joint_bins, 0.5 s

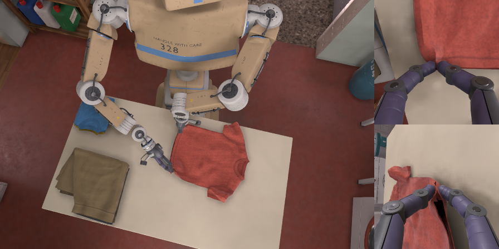R joints 67 19 -125 72 15 -13 -113, 524 -50 56, 58 60 -54, -11 -61 -79, 0, tips 0 -8 148, 0 7 148. L joints 82 -16 -116 76 -65 -2 -7, 307 -6 55, 0 0 -100, 98 -18 0, 0, tips 0 8 146, 0 -8 147. Torso joints 604. Base. Camera 643 33 1263, -27 -1 -96, -6 100 0

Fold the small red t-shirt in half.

128 128 128 128 128 129 128 0 128 128 128 128 128 128 127 127 127 126 129 128 127 0 128 128 128 128 128 128 128 128 128 128
